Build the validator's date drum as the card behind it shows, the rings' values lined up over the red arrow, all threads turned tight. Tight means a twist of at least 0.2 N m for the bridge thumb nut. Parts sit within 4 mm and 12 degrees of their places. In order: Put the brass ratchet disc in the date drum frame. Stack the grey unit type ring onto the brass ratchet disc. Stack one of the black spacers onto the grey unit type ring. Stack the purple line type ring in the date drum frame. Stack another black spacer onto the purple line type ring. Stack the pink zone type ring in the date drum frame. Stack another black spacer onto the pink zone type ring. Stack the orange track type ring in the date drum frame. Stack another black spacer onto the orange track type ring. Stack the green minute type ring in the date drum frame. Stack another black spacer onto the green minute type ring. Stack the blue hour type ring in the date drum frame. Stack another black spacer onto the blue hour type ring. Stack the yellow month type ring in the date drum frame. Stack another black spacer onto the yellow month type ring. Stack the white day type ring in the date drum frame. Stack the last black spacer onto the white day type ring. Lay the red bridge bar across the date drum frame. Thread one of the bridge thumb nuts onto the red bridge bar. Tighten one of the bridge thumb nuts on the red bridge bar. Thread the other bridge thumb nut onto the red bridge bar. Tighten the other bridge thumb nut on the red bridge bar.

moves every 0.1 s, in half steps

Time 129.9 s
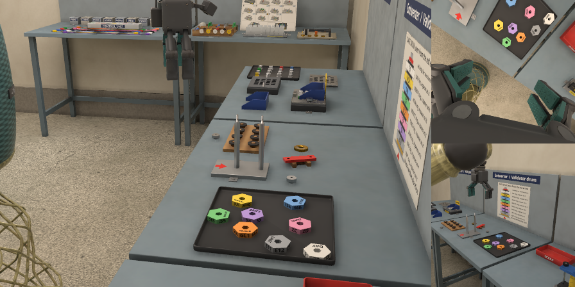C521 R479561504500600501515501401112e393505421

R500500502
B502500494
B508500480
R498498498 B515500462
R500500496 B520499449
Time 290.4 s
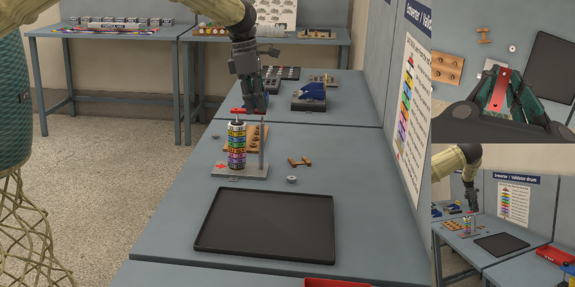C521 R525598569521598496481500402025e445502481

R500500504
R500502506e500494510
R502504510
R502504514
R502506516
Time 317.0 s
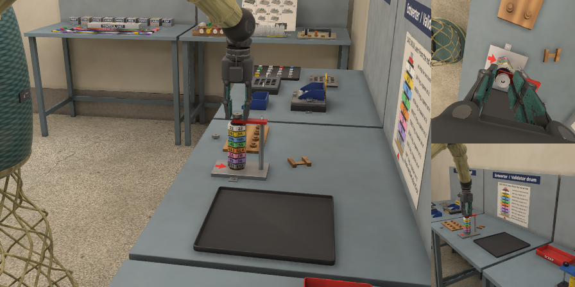C521 R513605577500600500599500485034e437481511

R500498502500454500500
R500500500500422500500e515524464
R500502498500398500500
R500498500500388500500
R500500500500386500500
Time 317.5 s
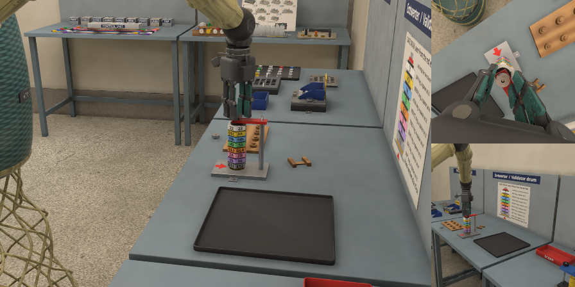C521 R513604577500600500577500564034e441489500

R500500500500388500500
R500500500500388500500
R500500502500388500500
R498500502500390500500
R500500500500392500500
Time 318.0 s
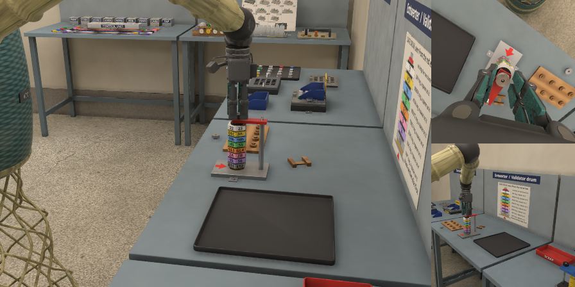C521 R513604577500600500483500599034e447501488

R500500500500394502500
R498500500500394502500
R500500500500392500500e510532480
R500500500500392500500
R498500502500394500500
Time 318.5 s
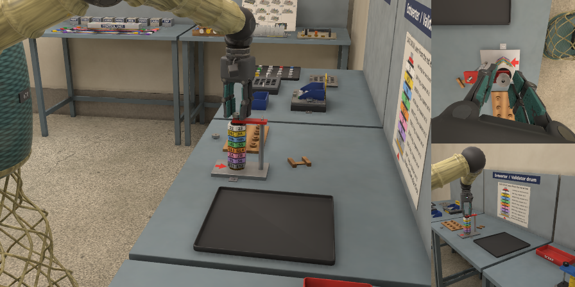C521 R513604576500600500408500538034e450511482

R500500502500394500500
R500500500500394500500
R500500500500396500500
R500500502500396500500
R500500502500396500500
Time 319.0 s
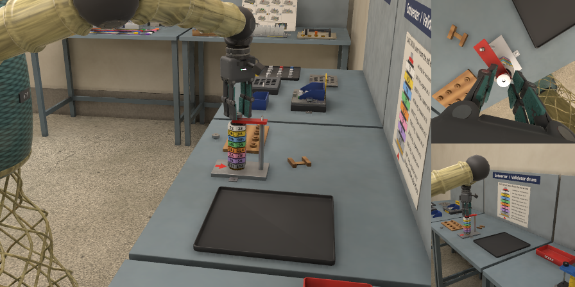C521 R513604577500600500417500444034e452520477

R500502500500398500500
R500500500500398500500
R498500500498398500500
R498498502498396500500
R500500502500396500500
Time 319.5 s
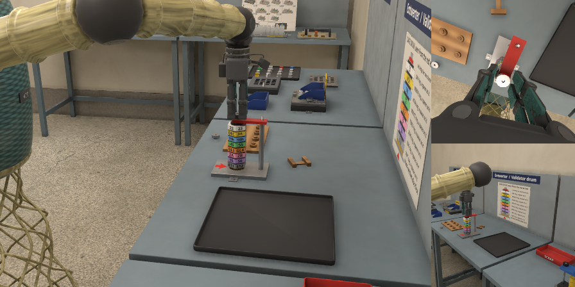C521 R513604577500600500500500400034e453527475

R500500500500400500500
R500500500500410500500
R500500500500428500479
R500500500500460500500
hold
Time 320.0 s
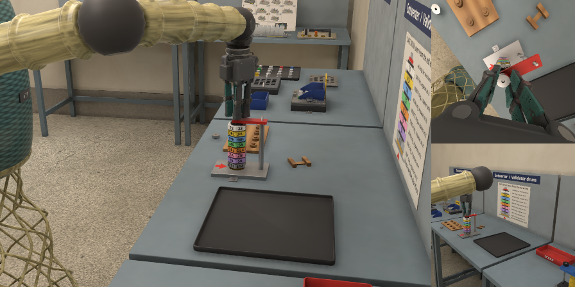C521 R513605576500600500558500419022e454532473

hold
R500498502500500500500
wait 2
R500498502500534500500
R500498500500570500500
R500498500500590500500
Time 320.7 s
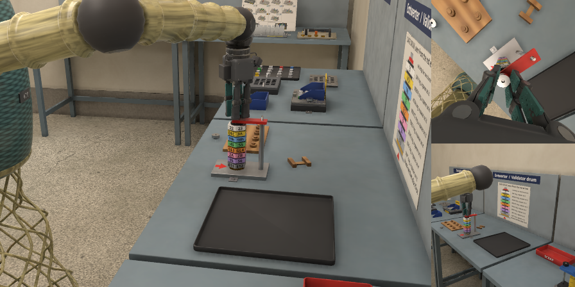C521 R513605576500600500536500407022e454530474

R500498502500598500500
R500498502500602500500
R500500502500602500500
R500500502500602500500
R500500502500602500500
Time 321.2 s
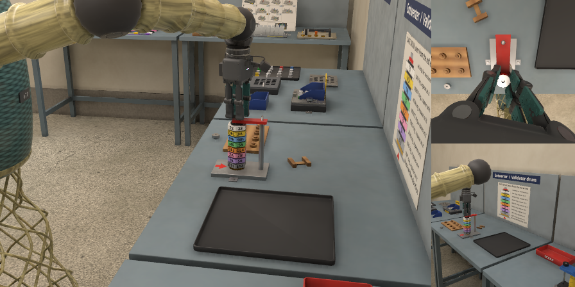C521 R513605576500600500446500416022e453524476

R500500502500602500500
R500500502500604500500
R500500502500604500500
R500500502500604500500
R500500502500606500500
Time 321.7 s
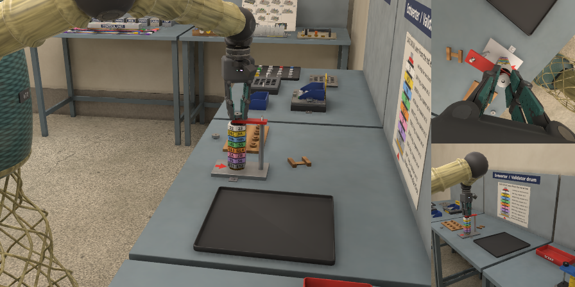C521 R513605576500600500400500498022e451516479

R500500502500608500500
R500500502498608500500
R500500502498608500500
R500500502500606500500
R500500502500606498500
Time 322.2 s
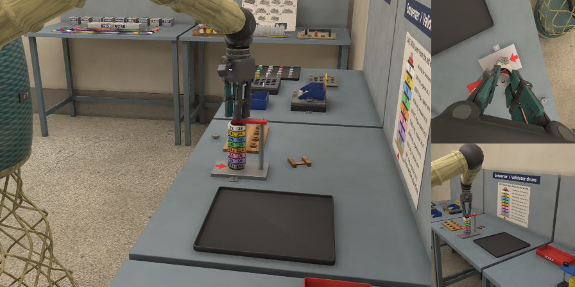C521 R513605576499600500445499583022e449507484

R500500502500608498500
R500500502498608500500
R500500502498610500500
R500500502498612500500
R500500500498612498500
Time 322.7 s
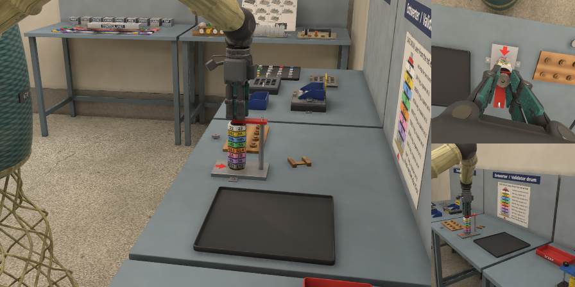C521 R513605576499600501543500590022e445496493

R500500500498612498500
R500500500498614500500e477452556
R500502500498616500500
R500502500498604500500
R500502500498588500500
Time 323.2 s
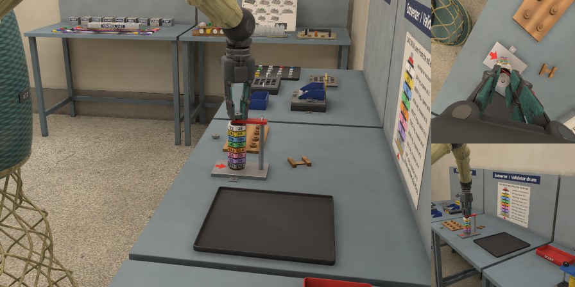C521 R513605577500600501600500508022e439485506

R500502500498554500500
R500502500498520500500
hold
R500500500500500500500
R500500500500500500512
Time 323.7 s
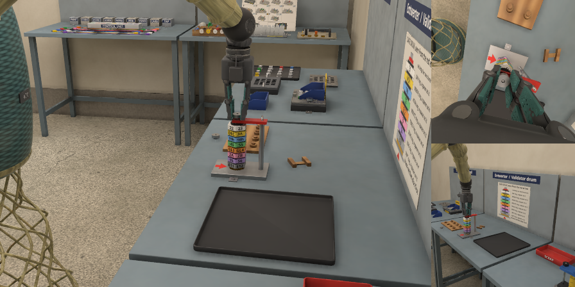C521 R513605577500600500599500483022e438482510

hold
hold
hold
R500500500500496500500
R500500500500468500500
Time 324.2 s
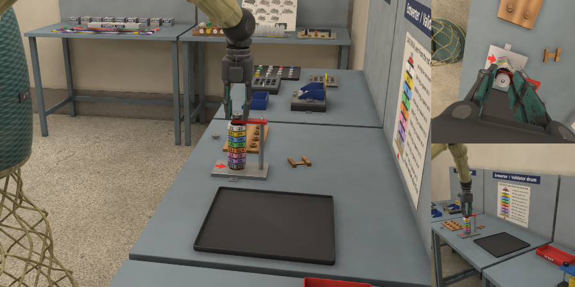C521 R513605576500600500599500484034e438482510

R500500502500430500500
R500500500500402500500
R500500498500390500500e521538448
R500500500500386500500
R500500502500386500500
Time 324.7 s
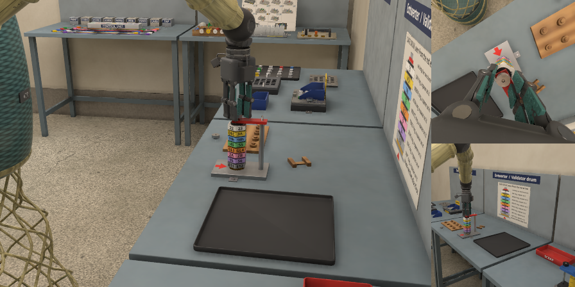C521 R513605576500600500582500557034e443491498

R500500502500388500500
R500500500500388500500
R498500500500388502500
R500500500500392502500
R500500500500394500500
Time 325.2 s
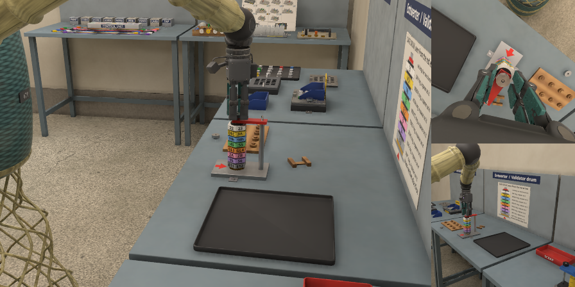C521 R513605576500600500480500598034e448504487

R500500502500392500500
R500500502500392500500
R500500500500392500500
R498500500500394502500
R500500500500394502500
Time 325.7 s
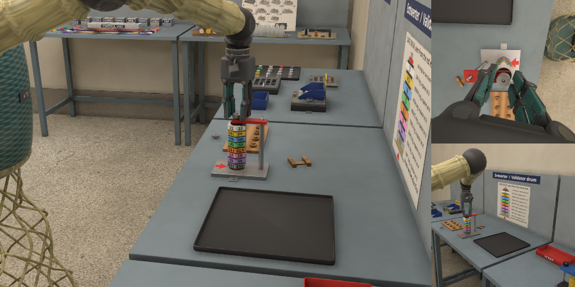C521 R513605576500600500407500535034e451514480

R500500502500392500500
R500500502500394500500
R500500502500396500500
R500500500500398500500
R498500500500398500500
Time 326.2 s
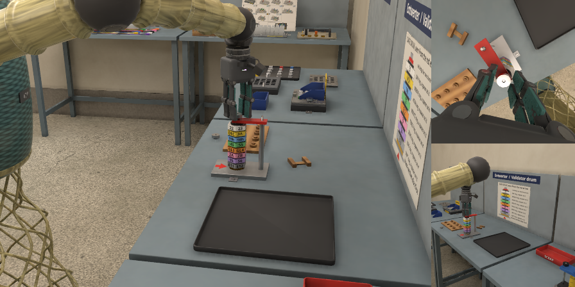C521 R513605577500600500419500441034e453523477

R498500500500398500500
R498500500500402500500
R500500502500416500479
R500500502500452500500
hold
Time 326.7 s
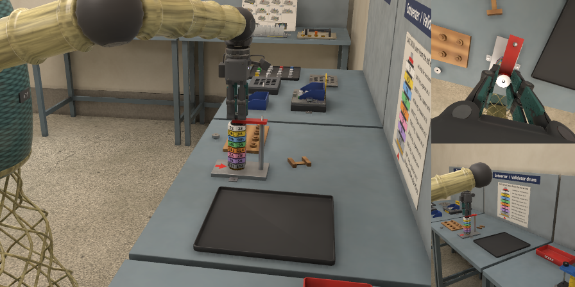C521 R513605576500600500483500401022e454528474

hold
hold
hold
R500500502500540500500
R500500502500580500500
R500500502500598500500
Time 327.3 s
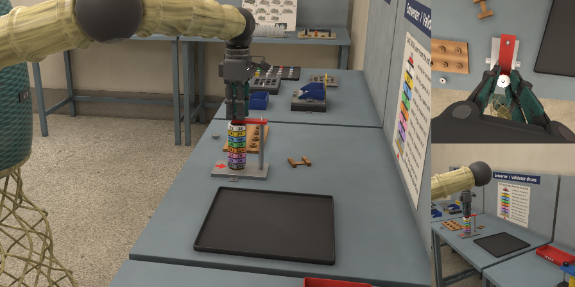C521 R513605576500600500456500410022e453526475

R500500502500602500500
R500500502500604500500
R500500502500602500500
R500500502500602500500
R500500502500606500500
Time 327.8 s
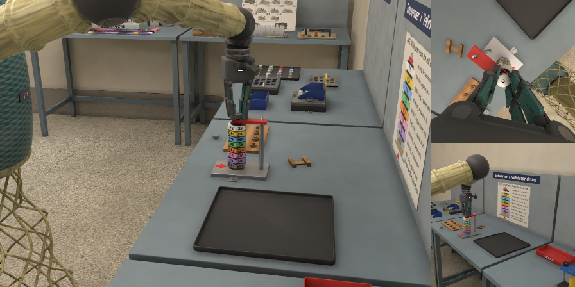C521 R513605576500600500401500485022e452519478

R500500502500608500500
R500500502500608500500
R500500502500608500500
R500500502500608500500
R500500502500606500500e487458526
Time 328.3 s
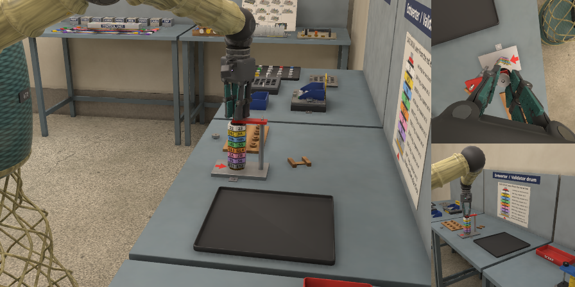C521 R513605576500600500435500576022e449510483

R500500502500606500500
R500500502500608500500
R500500502498610500500
R500500502498610500500
R500500502498612498500
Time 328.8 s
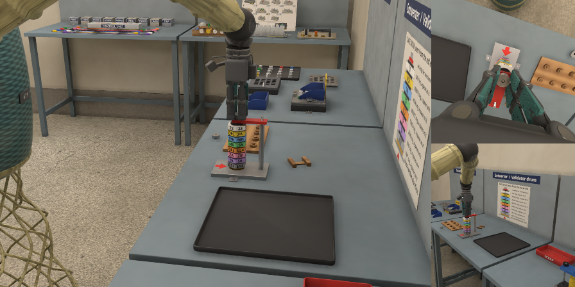C521 R513605576499600500530500596022e446499491

R500500502500616498500
R500500500500614500500
R500500500500606500500
R500500500498584500500e483462546
R500500500498546500500
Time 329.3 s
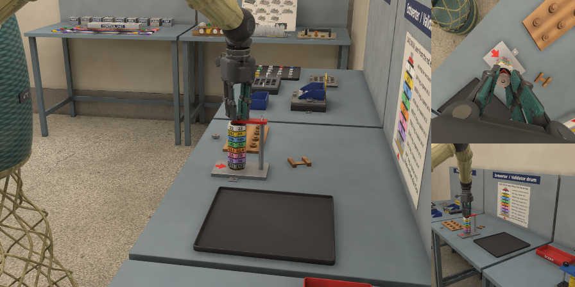C521 R513605576500600500594500533023e441488502

hold
hold
R500500500500540500500
R500500500500572500500
R500500500500554500500
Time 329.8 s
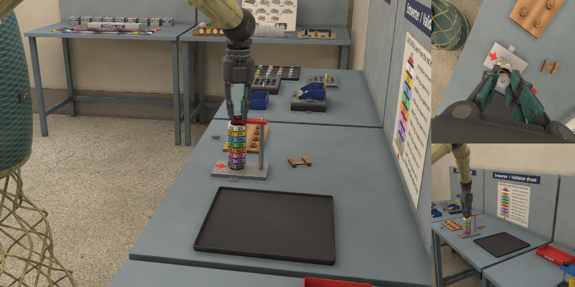C521 R513605576500600501600500501022e439485506

hold
hold
hold
R500500500500502500518
hold
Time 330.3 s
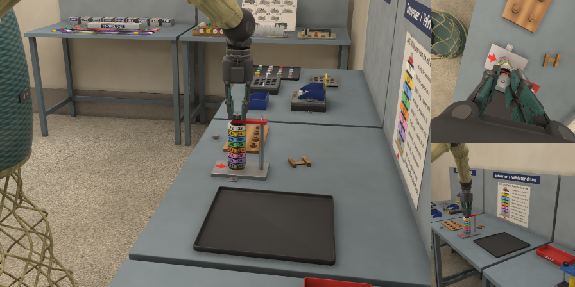C521 R513605576500600500600500493023e439484508

hold
hold
hold
hold
R500490500
R500480502500498500500
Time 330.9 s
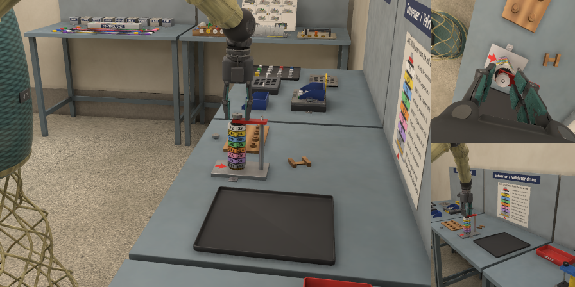C521 R513604576500600500600500492040e438484508

R498464508500484500500
R496458514498464500500
R493466526500436500500
R491480540500412500500
R489496552500402500500
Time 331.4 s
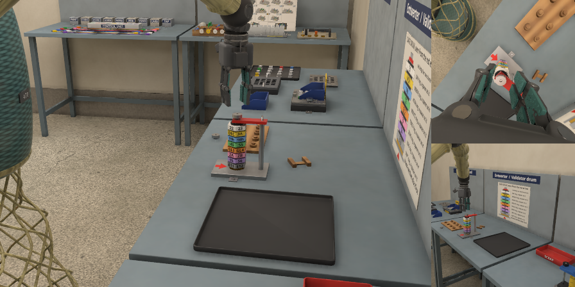C521 R512596582500600500593500537040e439485504

R487510564500402500500
R484522578500406500500
R482530586500410500500
R480540590500412500500
R480546590500414500500e535554549
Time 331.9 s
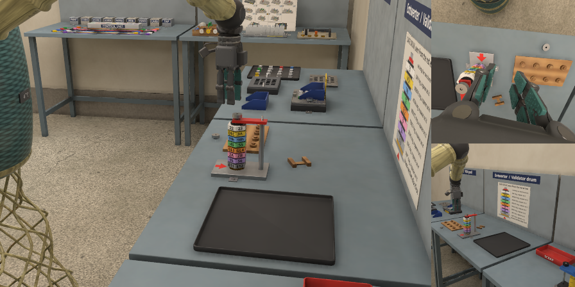C521 R508602603500600499530500595040e449498510

R480552584502416500500e533556547
R480558580502414500500
R480562576502412500500
R481564572500412500500
R481566570500412500500
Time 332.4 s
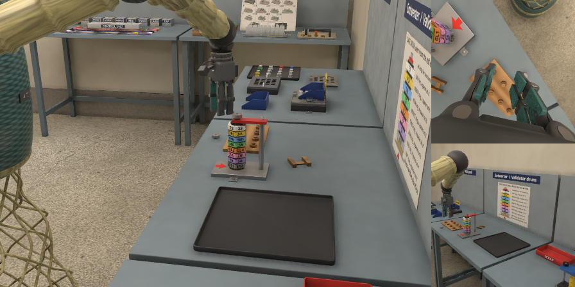C521 R503618625500600500451500587040e457516523

R479568568502412500500
R481566562502416500500
R483560556502424500500
R487548544500440500500
R489536530500456500500
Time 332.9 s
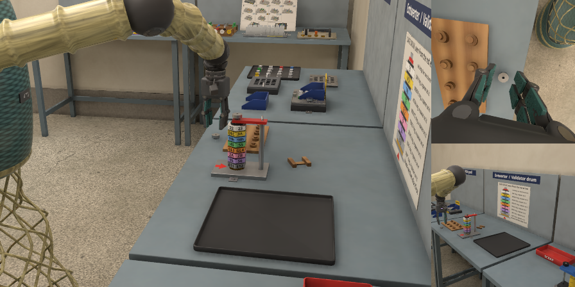C521 R498635641499600500405500532040e462534535

R494518516502474498500
R496508508502488498500
R498502502500496500500
hold
hold
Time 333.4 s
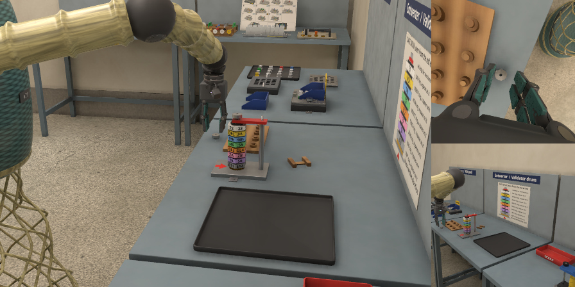C521 R497638643500600500402500519040e462537537

hold
hold
hold
R502506500
R506512498
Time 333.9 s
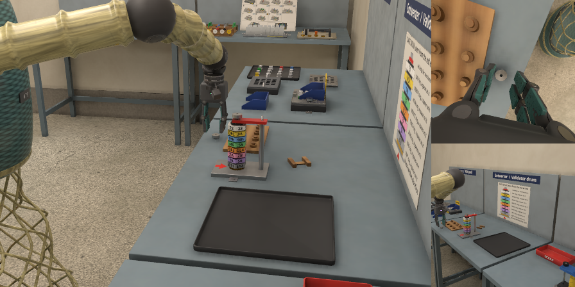C521 R497638643500600500402500519040e462537537

R506518498
R504520498
R502522498
R502518500
R500512500
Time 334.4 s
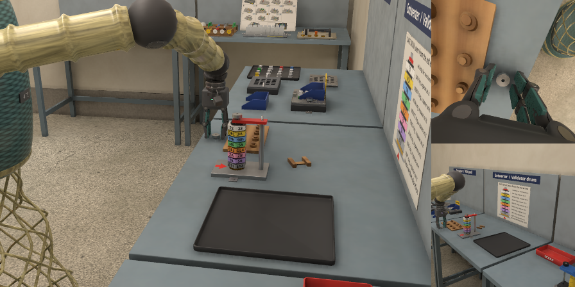C521 R498644643500600500402500519040e463541538

R500506500
hold
hold
R500500500500500500473
hold
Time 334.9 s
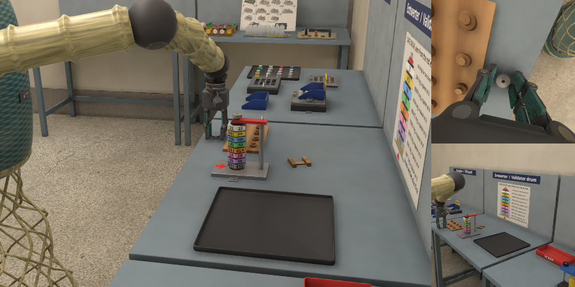C521 R498644642500600500402500519026e463541538

hold
hold
hold
hold
R502492494500492500500
R506484484500482500500
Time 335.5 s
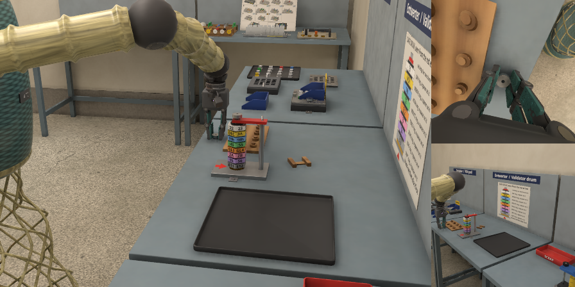C521 R499644642500600500401500517024e463541537

R515464464500462500500
R523444444500440500500
R529430431500424500500e501474426
R531426425500416502500e498476424
R532424423500414502500e494474422
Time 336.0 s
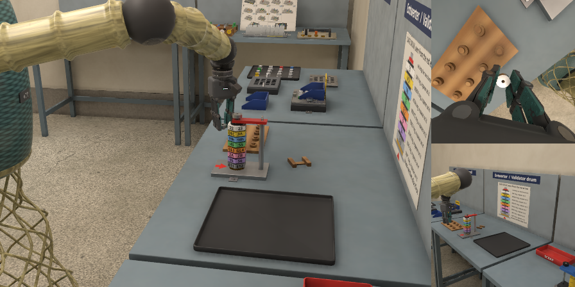C521 R505629627500600500408500461024e463535521

R534426423500414500500e492478422
R536426423498414500500
R538430421498414500500
R544432421498414500500
R548434421498414500500
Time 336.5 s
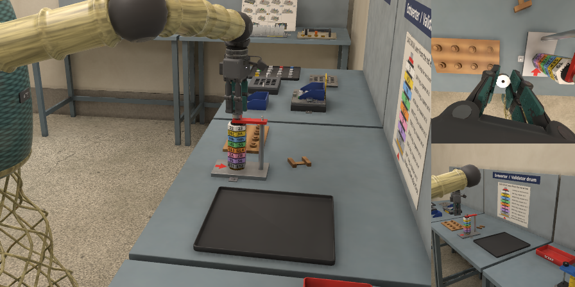C521 R515609606500600500465500406024e461531501

R552444419498416500500
R554454419500416500500
R554470421500416500500
R552482423498420500500
R543496437498434500500
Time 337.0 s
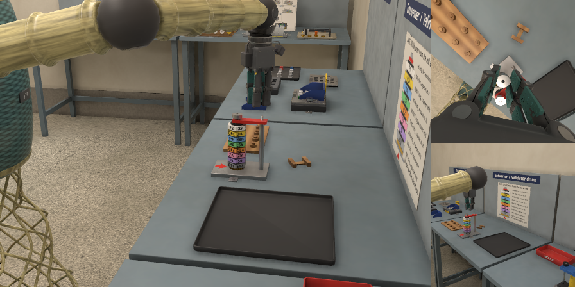C521 R530598584500600500541500409024e459533488

R531500453500450500500
R515502474500470500500
R508500488498486498500
hold
hold
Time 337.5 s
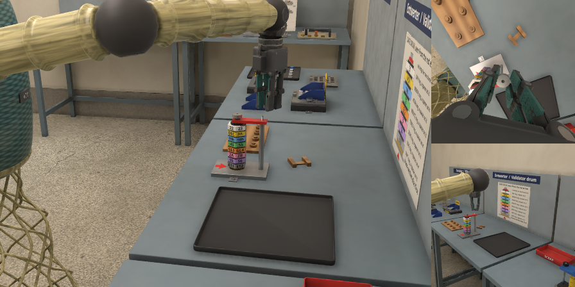C521 R534599577500600500563500423024e459535484

R500500500
hold
hold
R496500498
R492502496
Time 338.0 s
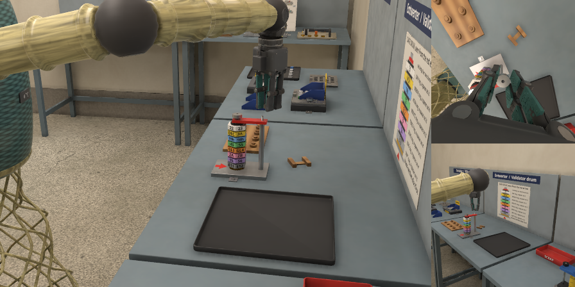C521 R534599576500600499563499422024e458535484

R488506490
R484508488
R484508488
R486508490
R492510494502500502500
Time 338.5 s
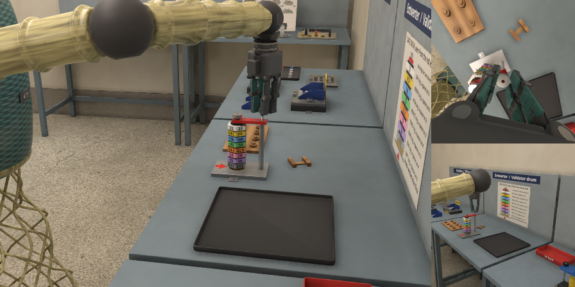C521 R530601573500600500563499422024e457535479

R496512498
R500512500500500500500
R500512500
R498510500
R498506500
